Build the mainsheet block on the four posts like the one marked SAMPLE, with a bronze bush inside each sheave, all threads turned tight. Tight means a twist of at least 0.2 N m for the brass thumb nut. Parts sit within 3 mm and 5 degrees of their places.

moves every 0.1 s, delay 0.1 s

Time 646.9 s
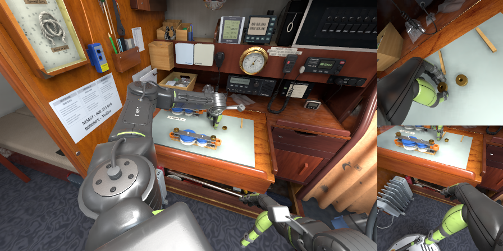C539 R540615292449586505529511595096t515488623i521606624m504606625r487607622l472604602e558626211 L538625408501600500486500401018t515471624i524438625m506436625r491460563l479461557e465557355 E559538

Lt501492498m500505498r500500497l501499498
Lt501491498i499505499l501499498
L499497498r500500497l501499498
L499488498l500500498
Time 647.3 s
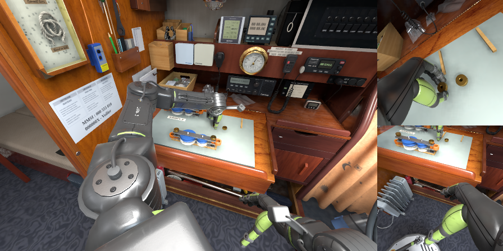C539 R540615292449586505529511595096t515488623i521606624m504606625r487607622l472604602e558626211 L538625407501600500486500401018t515471624i523439625m507437625r491460560l479460554e464557355 E559538

L498477498r499499497l500500498
L490468492500495500500
L478464484499489500500
L467469477500485500500t501490498r500499499l500499499
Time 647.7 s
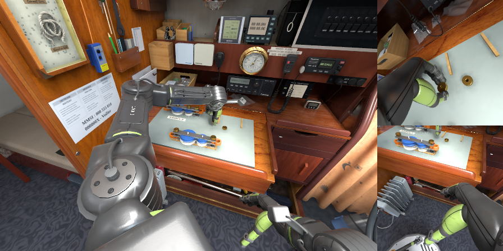C539 R540615291449586505529511595096t515488623i521606624m504606625r487607622l472604602e557626211 L533614404501600500494500400018t515471624i523439625m507437625r490459558l479460552e459555354 E559538

L459477471500483501500t501489497i499506498m499506498r500499499
L455486468500481501500t501487497l500499499
L455492468499481500500i499507498m499507498r500499499l500499499
L456498469499481500500m500506498
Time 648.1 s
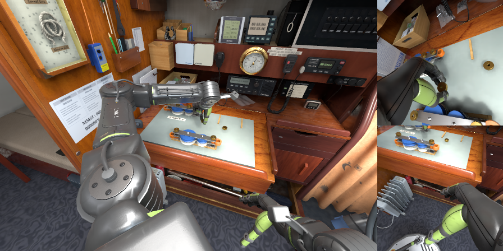C539 R540615292449586505529511595096t515488623i521606624m504606625r487607622l472604602e558626211 L516607392501600501520500402017t515471624i523439625m506437625r490458557l478459551e445556349 E559538

L459503471499482501500r500499499
L468507477499484501500
L480508485500486501500
L491506492500491501500
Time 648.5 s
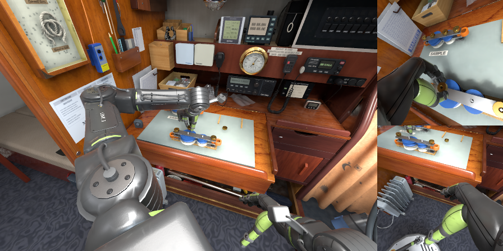C539 R540615292449586505529511595096t515488623i521606624m504606625r487607622l472604602e558626212 L502610383501600501543500410017t515471625i524440625m506437625r490457556l478458551e437557345 E559538

Lt501491497i500504498m500504498
hold
Li499504499
Lt501491498
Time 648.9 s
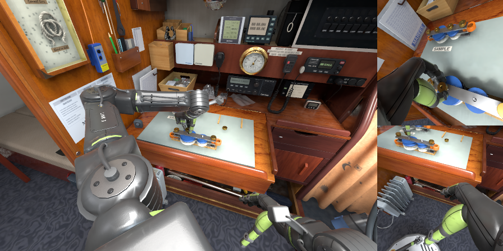C539 R540615292449586505529511595096t515488623i521606624m504606625r487607622l472604602e558626211 L501611382500600500545500411018t515471624i524439625m506437625r490457556l478458551e437557345 E559538

L500499500
L501500500
L501501500
L500502500
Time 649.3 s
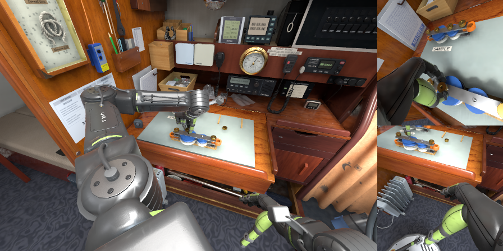C539 R540615292449586505529511595096t515488623i521606624m504606625r487607622l472604602e558626211 L501611383500600500545500411018t515471624i524439625m506437625r490457556l478458551e438557345 E559538

L500503499
L500503499
L501503499
L500503499
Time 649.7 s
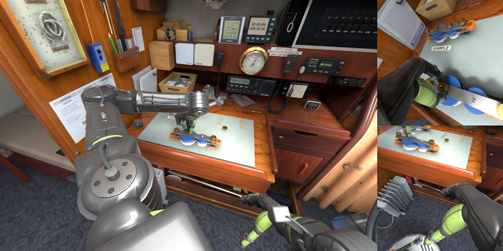C539 R540615292449586505529511595096t515488623i521606624m504606625r487607622l472604602e558626211 L501613383500600500545500411018t515471624i524439625m506437625r490457556l478458551e438557346 E559538

L500503499
L500502499
L500499499
Lt501488497i499505498m500505498
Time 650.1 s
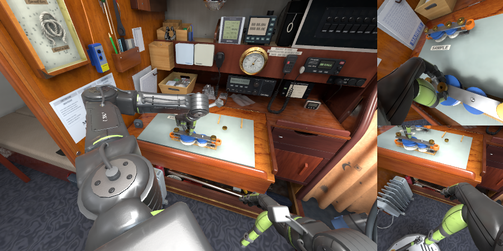C539 R540615292449586505529511595096t515488623i521606624m504606625r487607622l472604602e558626212 L501613383500600500545500411018t515471624i523439625m506437625r490457556l478458551e438557346 E559538

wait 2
Lm500505499
hold
Lt501489498
Lt500495499i500502499m500502499
L500499500t500499500i500499500m500499500r500501502l500501502
Lt500497500i500498501m500501500r500502507l501502506
Lt501496500
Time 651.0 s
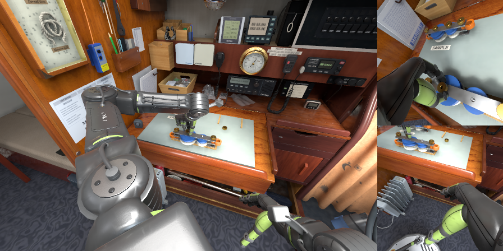C539 R540615292449586505529511595096t515488623i521606624m504606625r487607622l472604602e558626212 L501613383500600500545500411020t514472625i524438625m506437625r490459558l478459553e438557346 E559538

L500499499500511499500t501495499m500501500
L500499499500527499500t501494499r500500502l500500502
L500500499500541500500r500500502l500500502
L500499499500549500500t499494499m500502500r500500502
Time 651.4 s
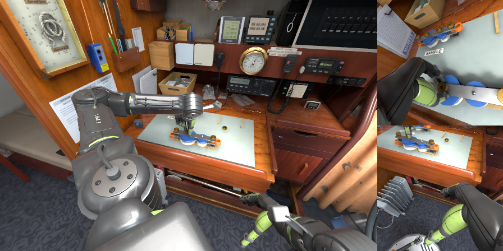C539 R540615292449586505529511595096t515488623i521606624m504606625r487607622l472604602e558626212 L502614383500600499512499401019t517471625i523437626m506437626r490459563l479460558e430557340 E559538

L500499499500551500500t498493499r500500502e466501470
L500499500501548499500t498493498r500500502l500501501
L500499500501543499500t497493498i500501499
L500499500500539500500m500503499e490498490
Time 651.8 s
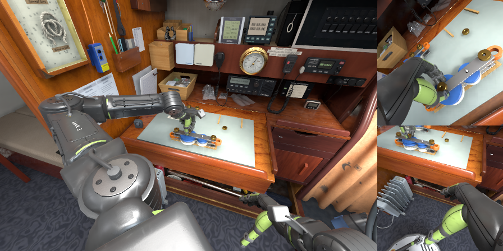C539 R540615292449586505529511595096t515488623i521606624m504606625r487607622l472604602e558626212 L502613382500600500445500416018t517470625i524437626m506436626r490460566l478461559e419556330 E559538

L500499501500536499500t496493498
L501499501501534499500m500503498
L501499501501534499500t496493498m500504498e503505503
L500499500500535499500t496493498
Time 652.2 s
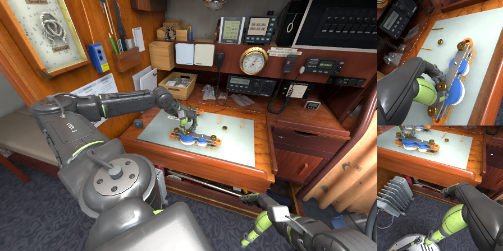C539 R540615292449586506529511595096t515488623i521606624m504606625r487607622l472604602e558626212 L501614383500600500411500454018t517470625i524437625m506436626r490460566l478461559e418557330 E559538

L501499501500538499500t496493498
L501499501500541500500t495493498m500505498
L501499501500546500500
L501499500500551500500t496493498m500506498
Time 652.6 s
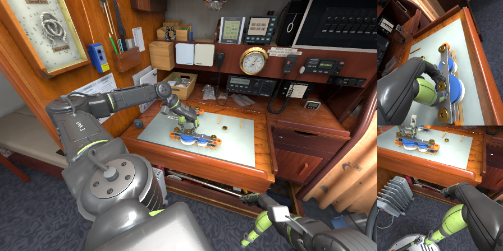C539 R540615292449586506529511595096t515488623i521606624m504606625r487607622l472604602e558626212 L501614383500600500401500512018t515469624i524437625m507435626r490460566l478461559e425558336 E559538

L502499500500556499500i500502500
L502499500500558499500m499507498
L502499500500555500500t496492498
L503499500500547500500t496494498i500501500
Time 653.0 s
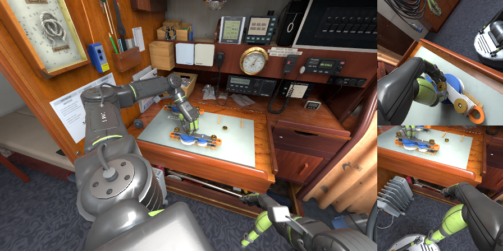C539 R540615292449586506529511595096t515488623i521606624m504606625r487607622l472604602e558626211 L501614383501600501440500580018t515469624i524438626m506436626r490460566l478461559e442556348 E559538

L503498499500522500500t496501498i500493500m500499498
L503498499500488501500t496502498i500491500m500498498
L502498499500462501500t497502498m500497498
L500498498500449500500t500504500i500497500m500496500
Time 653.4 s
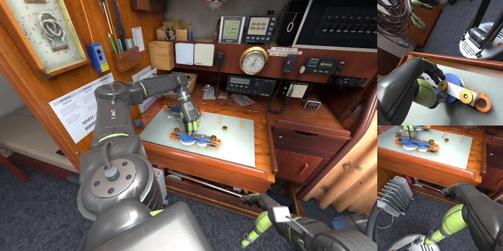C539 R540615291449586505529511595096t515488623i521606624m504606625r487607622l472604602e558626211 L501614383500600501435500576024t511471623i524430626m506434624r490460566l478461559e441556347 E559538

Re499500501 L499498498500444499500t503504501m500496501e455507471
L500498498500444500500t503504502i500501500
L501498498500448499500
L501498499500452499500e473500475
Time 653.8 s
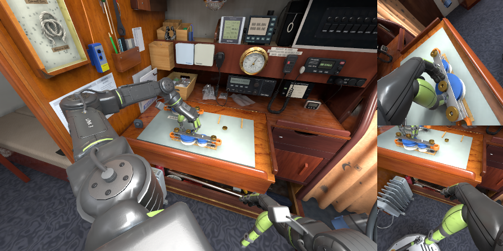C539 R540615291449586505529511595096t515488623i521606624m504606625r487607622l472604602e558626211 L501614383500600500400500506031t514476624i524430626m506430625r490460566l478461559e424558335 E559538

L501498499500458499500t501500500
L501498499500462500500
L501499499500465500500e492493492
L501499499500466500500
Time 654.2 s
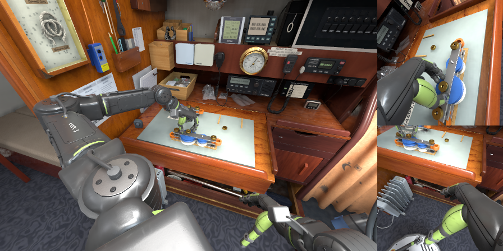C539 R540615292449586505529511595096t515488623i521606624m504606625r487607622l472604602e558626212 L501613383500600500413500451031t515476624i524430626m506430625r490460566l478461559e418556329 E559538

L501499499500466500500
L501499499500465500500e502501503
L501499499500462500500
L501499500500458500500t500499500i500502500
